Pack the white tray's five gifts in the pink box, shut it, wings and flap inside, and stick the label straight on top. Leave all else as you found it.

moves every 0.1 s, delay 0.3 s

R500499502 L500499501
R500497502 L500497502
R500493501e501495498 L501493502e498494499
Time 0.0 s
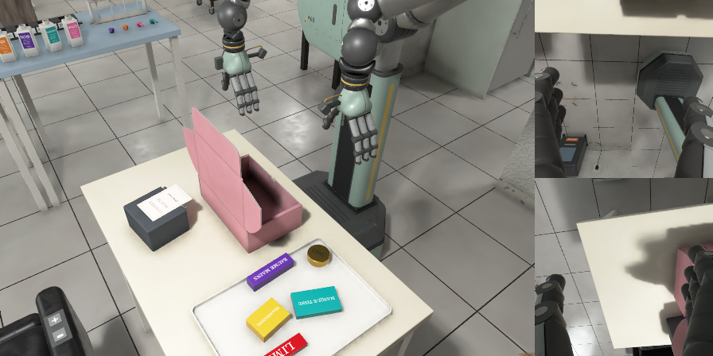C541 R478654518499600500551501414126t500425645i523574647m500574647r477574647e465566589 L548649457500600501449499586126t500576645i523426647m500426647r477426647e617550472

R501487501e501488498 L501486502e498487499
R501481502e501482498 L501481501e498482499
R501477502e501479499 L500476501e498479500
R500474502e501478499 L500473502e499477501
R500476502e501479499 L500475502e498478500
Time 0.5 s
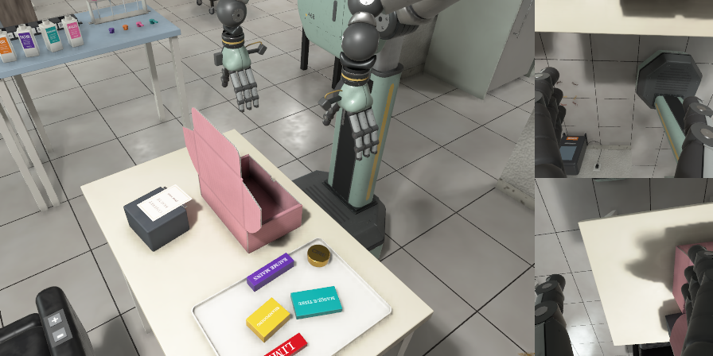C541 R478650518499600501551501414126t500425645i523574647m500574647r477574647e465563589 L548645457500600501449499586126t500576645i523426647m500426647r477426647e617548472

R501479502e501480498 L501479502e498480499
R501479501e501481498 L501480501e498480499
R501478501e501481498 L501479501e498480499
R500480501e500481498 L500479501e498480499
R500480502e500481498 L500479502e498480498
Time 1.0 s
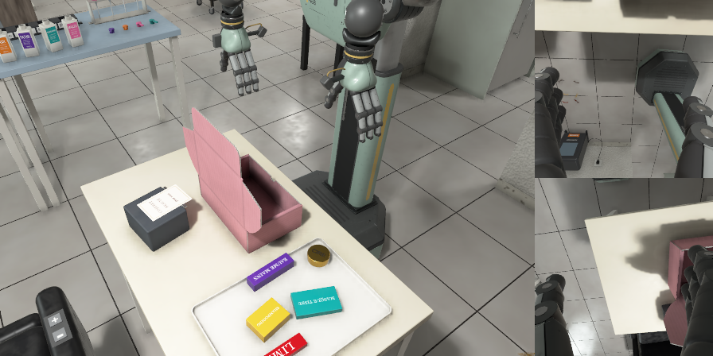C541 R478637518499600501551501414126t500425645i523574647m500574647r477574647e465551589 L548632457500600501449499586126t500576645i523426647m500426647r477426647e617536473

R500480502e500480498 L500479502e498480498
R501478502e501479499 L501477502e498478499
R501477502e501479499 L501477502e498478500
R501478502e501480498 L501479502e498479499
R500479501e501480498 L500480501e497480498
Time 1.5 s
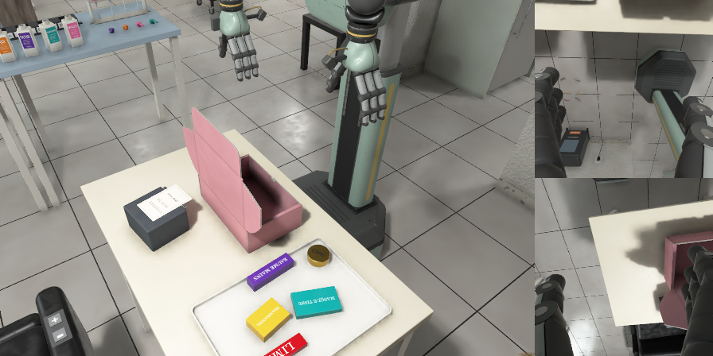C541 R478626518499600501551501414126t500425645i523574647m500574647r477574647e465540589 L548621456500600501449499586126t500576645i523426647m500426647r477426647e617525473

R500480501e501481498 L500479501e498480498
R500481502e500481498 L500480502e498480498
R501484502e499483498 L501484502e497481497
R501490502e500489498 L501490502e497488497
hold
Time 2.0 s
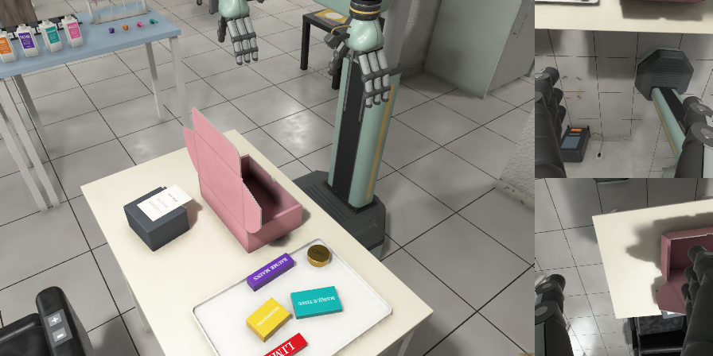C541 R478615518499600501551501414126t500425645i523574647m500574647r477574647e465529589 L548610456500600501449499586126t500576645i523426647m500426647r477426647e617514473

hold
hold
hold
hold
hold
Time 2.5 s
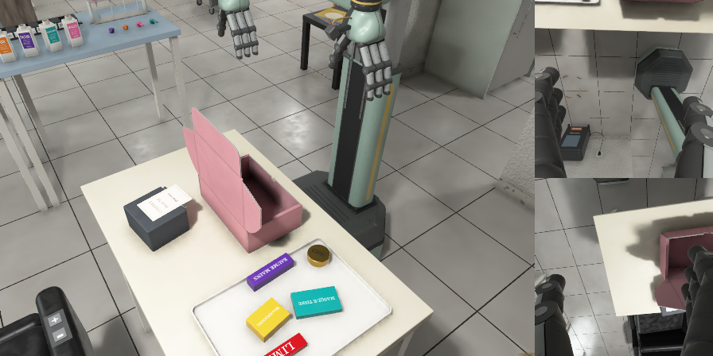C541 R478612518500600501551501414126t500425645i523574647m500574647r477574647e465524589 L548607456500600501449499586126t500576645i523426647m500426647r477426647e617508472

L501499501500499500500
L502499499500496501500
L504500497500492502500
L506501496500489502500
L507502494501485502500
L508502493501482503500e511508499
L509504492502479504500e514510499
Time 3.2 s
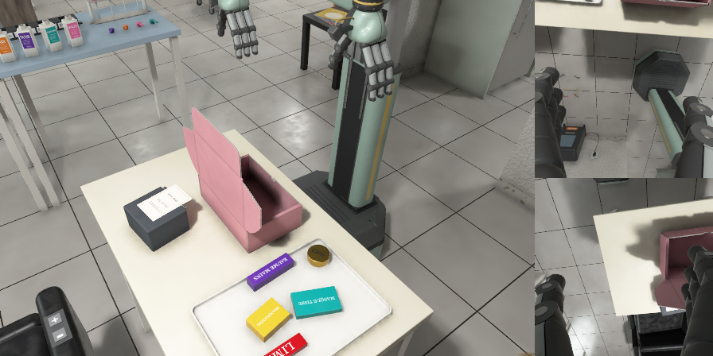C541 R478612518499600501551501414126t500425645i523574647m500574647r477574647e465523589 L548607456499600501445499584126t500576645i523426647m500426647r477426647e619510472

L510506491502476504500
L511508491503474504500
L511511492505471504500
L510514493506469504500e515525495
L508516494506468503500e515528494
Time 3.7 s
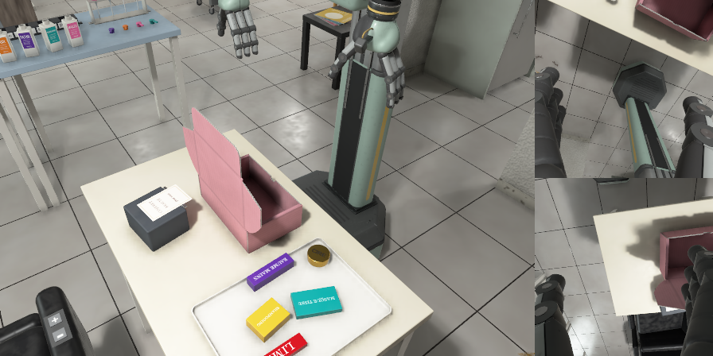C541 R478612518499600501551501414126t500425645i523574647m500574647r477574647e465523589 L552610451492600503418492557126t500576645i523426647m500426647r477426647e627515472

L506519496508467503500e513529493
L504521498509466502500e511531492
L502523500510465501500e508533491
L498526502511465501500e505534491
L494527504512466500500e501535489
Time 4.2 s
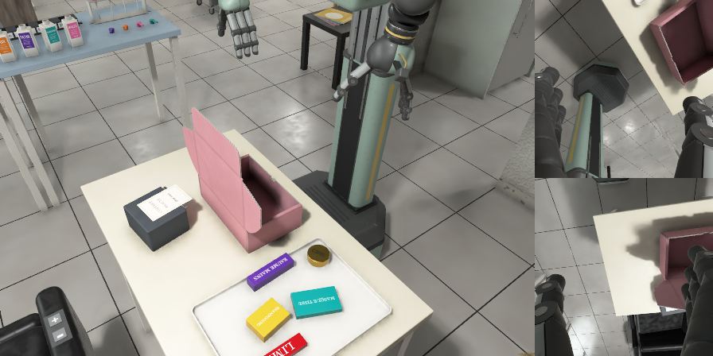C541 R478611518499600501551501414126t500425645i523574647m500574647r477574647e465523589 L556618446483598508402482501126t500576645i523426647m500426647r477426647e636529470

L491527506513467498500e496535487
L488527509513468497500e492535487
L485527510513468496500e489533487
L483525511512470494500e484528486
L482524511511471493500e482525485
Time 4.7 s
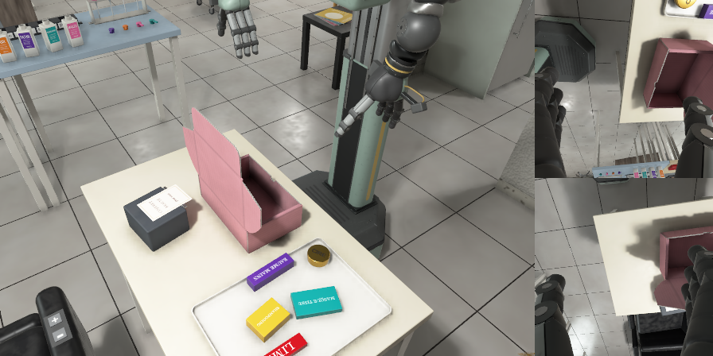C541 R478611518499600501551501414126t500425645i523574647m500574647r477574647e465523589 L554632447476596516422490438126t500576645i523426647m500426647r477426647e638546465

L481522511509472492500e478522486
L481518510508474491500e477517487
L482517510507474490500e476515487
L483515507505475490500e475512487
Re502500497 L484511504503477490500e473505488
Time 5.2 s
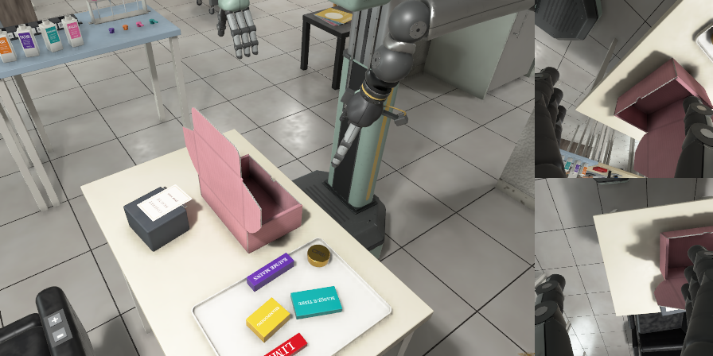C541 R478612518499600501551501414126t500425645i523574647m500574647r477574647e465523589 L545646452476595522467514407126t500576645i523426647m500426647r477426647e631561458

L485509502501478490500e473501489
L486506499499476490500e472498488
Re501500499 L489504497498479491500e474495491
L492503495498481491500e476494493
L493500493496482492500e477492494
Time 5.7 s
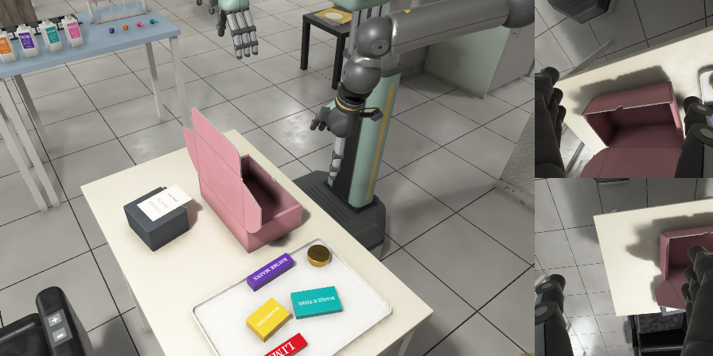C541 R478612518499600501551501414126t500425645i523574647m500574647r477574647e465523589 L536655455484596521514524404126t500576645i523426647m500426647r477426647e617565452

L495499492495484493500e480491495
L497498491495485494500e482490496
L498497491495486495500e485492497
L498496491495488496500e485491498
L499496492496490497500e487492499
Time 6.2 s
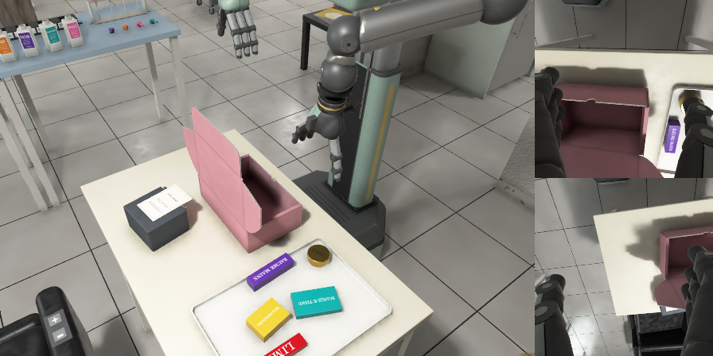C541 R478612518499600501551501414126t500425645i523574647m500574647r477574647e465523589 L531656451494599511550513414126t500576645i523426647m500426647r477426647e605562449

L499496494496492498500e490492499
L500497496497494498500e492495499
L501497498498496499500e495496499
L501498499
hold
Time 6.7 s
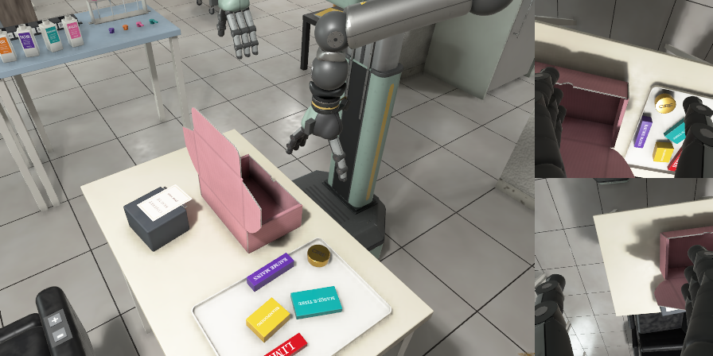C541 R478612518499600501551501414126t500425645i523574647m500574647r477574647e465523589 L530655445499600502568502427126t500576645i523426647m500426647r477426647e600557448

hold
hold
hold
hold
L500498503
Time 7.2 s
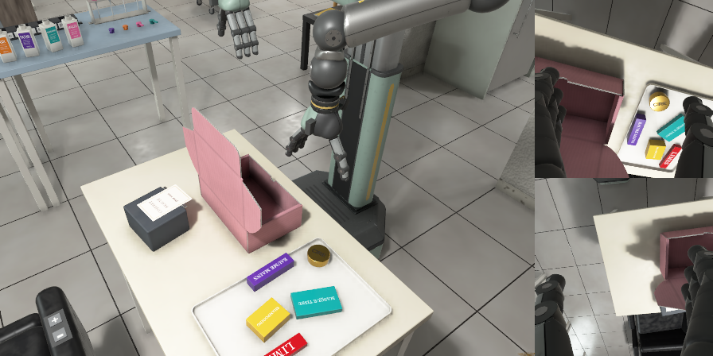C541 R478612518499600501551501414126t500425645i523574647m500574647r477574647e465522589 L530655444500600500570500429126t500576645i523426647m500426647r477426647e599556448

L501498503
L501498503
hold
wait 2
B500504499
B501511496
